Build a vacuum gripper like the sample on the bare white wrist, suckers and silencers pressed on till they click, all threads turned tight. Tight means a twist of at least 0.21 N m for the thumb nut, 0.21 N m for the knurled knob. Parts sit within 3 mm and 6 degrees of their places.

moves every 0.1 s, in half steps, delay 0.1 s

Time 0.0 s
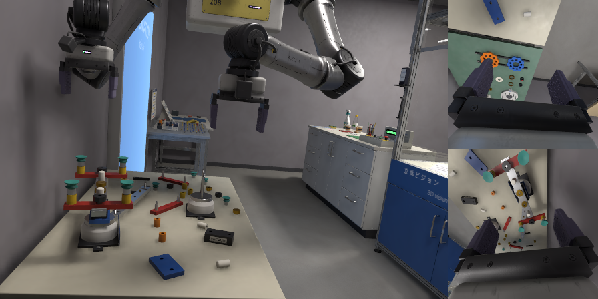C510 R420514452500600500401500489094e396496524 L508523434500600500599500511094e575485481

hold
R512504503500496500500e494496499 L509500509500508500500
R533508508500488500500e485490496 L525500521500520500500
R562516515500480500500e475484489 L547500538500536500500
R586522520500472500500e471478474 L563500553500552500500
R490494493500502500500e501500502 L490498493500498500500
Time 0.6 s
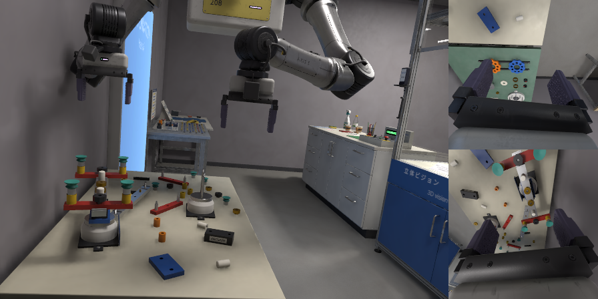C510 R430516455500600500402500481094e393494524 L518523443500600500599500485094e587484485

R485494493500502500500
hold
hold
hold
R493496497
Re511506502
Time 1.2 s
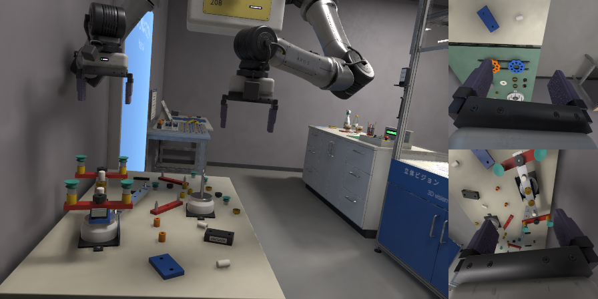C510 R429516454501600501402501481094e393494524 L514523439501600500600499496094e581485483

Re518512504
Re521514505
hold
hold
hold
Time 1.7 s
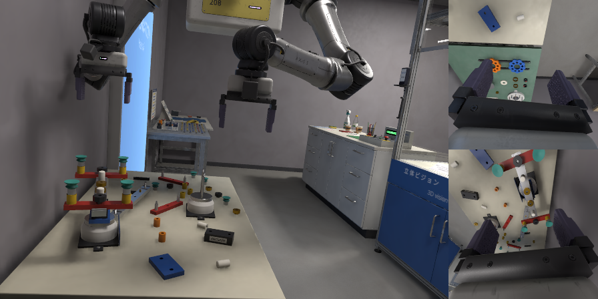C510 R428516454501600500402501481094e396497524 L513523439500600500600500496094e581485483

hold
R516512501494500499500e492496506 L519500516500514500500
R532524504490500500500e484490509 L541500532500532500500
R557540511486496498500e481490508 L564502552500550500500
R573546512485490496500e501502512 L575502564500562500500
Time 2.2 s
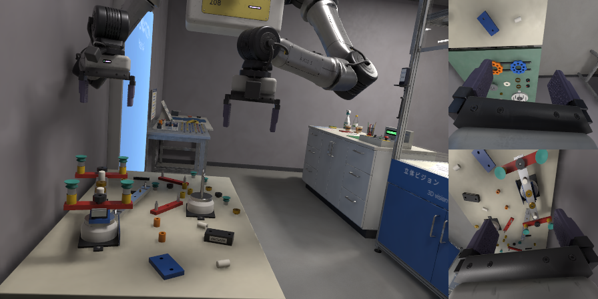C510 R432518455500600497402500482094e395496525 L517522442500600500599500485094e586484485

R587540519490482497500e525514504 L581502568500564500500
R500500500500500500500 L469498473500476500500
hold
L457496474501480502500
hold
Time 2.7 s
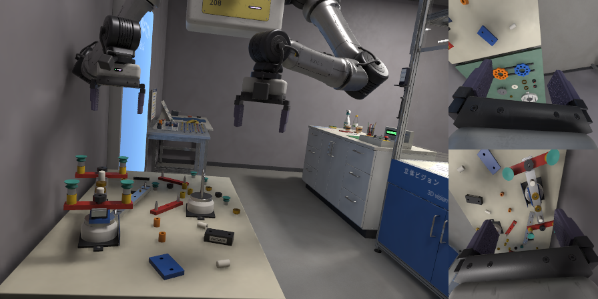C510 R436521455501600493402500481094e394495526 L521522446500600500596500471094e592483487

hold
R502502499500498500500
R517512503502494499500
R537528508503488500500
R562546515506482501500
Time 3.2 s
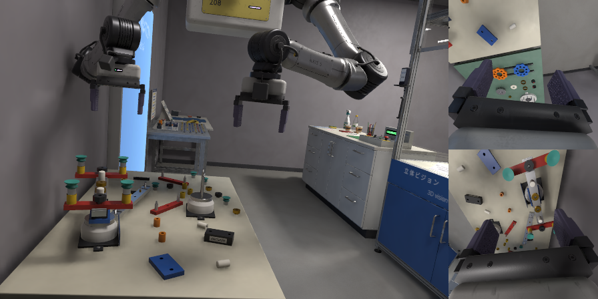C510 R437523456501600494402500478094e394496526 L522523446500600500596500472094e592483487

R585558523507474500500
R599562532506468501500
R604560536504464502500
R598552538503464500500
R583540534501470502500
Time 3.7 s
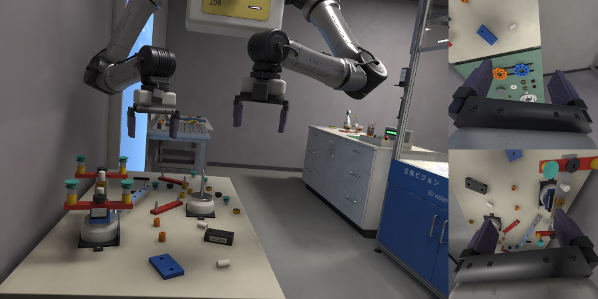C510 R460538462501600499411500454094e406501523 L522523446500600500596500472094e592483487

R557528525501478502500
R529514513500488500500
R508502504
R501500502
hold
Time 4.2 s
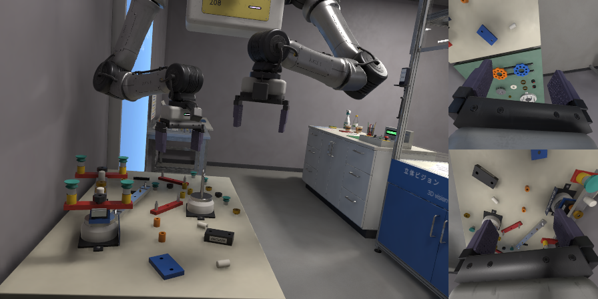C510 R474544468500600500420500439094e413504522 L522523446500600500596500472094e592483487

hold
L502500513
L504500529
L508500546
L508500553
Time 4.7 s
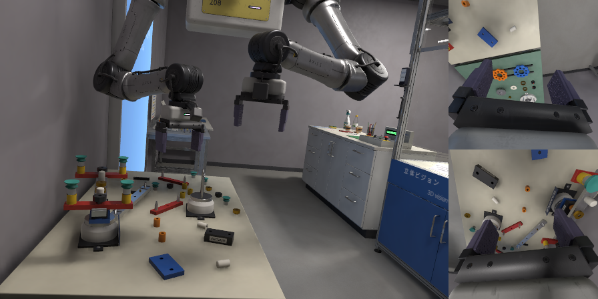C510 R474544468500600500420500440094e413504522 L523522452500600500596500472094e595485490

L507500544
L503500528
L501500512
hold
hold
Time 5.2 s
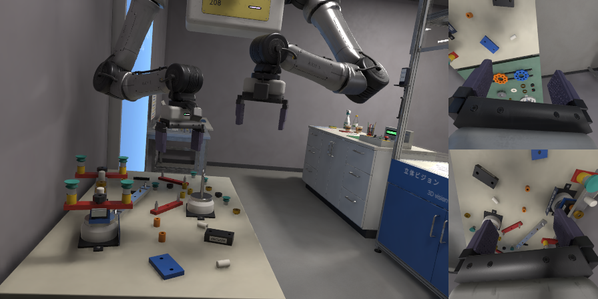C510 R474544468500600500420500440094e413504522 L524522458500600500596500472094e597486493

hold
B500500498
B500500494
B501500488
B502500480
B502500473
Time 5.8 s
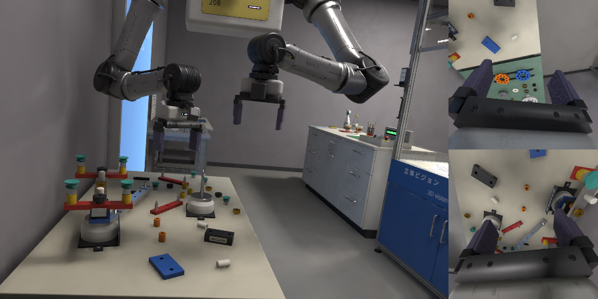C510 R472544469500600500419500442094e412504524 L521522458500600500595500469094e596486491

B503500467
B504500461
B504501455
B504501449
B505500443
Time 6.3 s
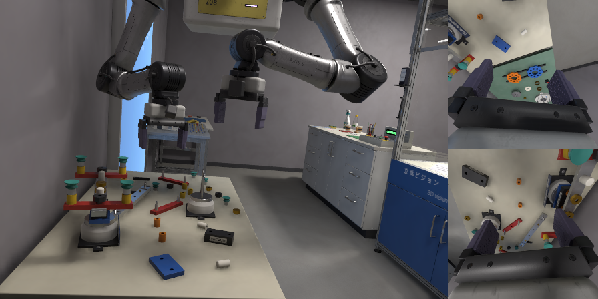C510 R460544472500600500410500456094e410504537 L507523453500600500589500454094e585486473

B506501439
B506502435
B507502431
B507502426
B507503423
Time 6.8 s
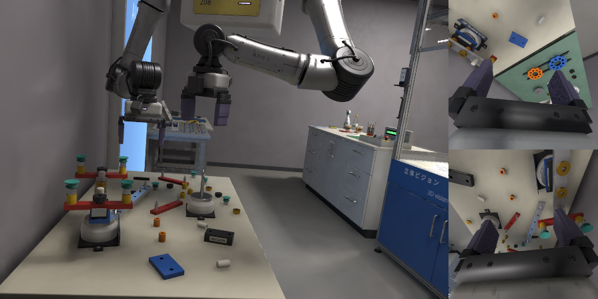C510 R445544480500600500403500477094e411504552 L486523451500600500576500435094e570486455

B507504421
B508504419
B508505418
B507506417
B507506416
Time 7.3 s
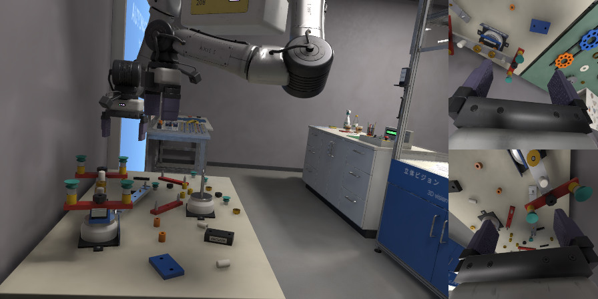C510 R429544495500600500400500508094e419504574 L460522455500600500553500415094e541486434

B507506416
B506506417
B506507419
B505507420
B504507422
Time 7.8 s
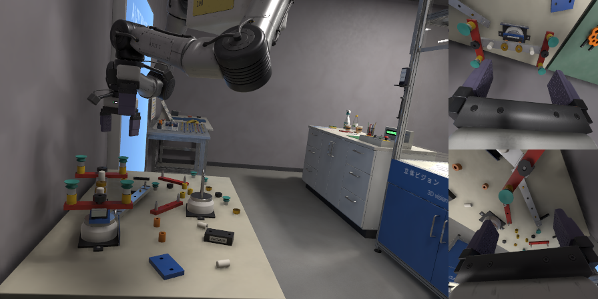C510 R421544515500600500408500539094e435504593 L437523467500600500524500403094e507486422

B503507425
B503507429
B503506433
B502505437
B501505442
